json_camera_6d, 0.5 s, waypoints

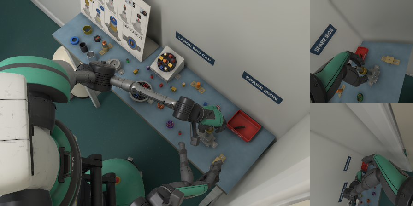R 120 139 799, 25 -77 58, 85 46 25, 96, tips 15 -12 123, 21 106 124, 4 106 125, -13 107 122, -28 104 102. L 202 97 1110, 4 42 91, -99 15 -2, 35, tips 15 -22 124, 24 -72 125, 7 -72 125, -10 -40 66, -21 -40 59. Base. Camera 1166, -3 -41 -91
{"right": {"position": [0.120, 0.139, 0.799], "rotation": [0.458, -0.438, -0.774, 0.854, 0.458, 0.246], "gripper": 0.096, "thumb": [0.015, -0.012, 0.123], "index": [0.021, 0.106, 0.124], "middle": [0.004, 0.106, 0.125], "ring": [-0.013, 0.107, 0.122], "little": [-0.028, 0.104, 0.102]}, "left": {"position": [0.202, 0.097, 1.110], "rotation": [0.141, 0.897, -0.418, -0.989, 0.146, -0.022], "gripper": 0.035, "thumb": [0.015, -0.022, 0.124], "index": [0.024, -0.072, 0.125], "middle": [0.007, -0.072, 0.125], "ring": [-0.010, -0.040, 0.066], "little": [-0.021, -0.040, 0.059]}, "base": [0.000, 0.000, 0.000]}

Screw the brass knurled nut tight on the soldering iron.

{"right": {"position": [0.120, 0.139, 0.799], "rotation": [0.458, -0.438, -0.774, 0.854, 0.458, 0.246], "gripper": 0.096, "thumb": [0.015, -0.012, 0.123], "index": [0.021, 0.106, 0.124], "middle": [0.004, 0.106, 0.125], "ring": [-0.013, 0.107, 0.122], "little": [-0.028, 0.104, 0.102]}, "left": {"position": [0.202, 0.097, 1.110], "rotation": [0.894, 0.396, -0.212, -0.448, 0.824, -0.349], "gripper": 0.035, "thumb": [0.015, -0.022, 0.124], "index": [0.024, -0.072, 0.125], "middle": [0.007, -0.072, 0.125], "ring": [-0.010, -0.040, 0.066], "little": [-0.021, -0.040, 0.060]}, "base": [0.000, 0.000, 0.000]}
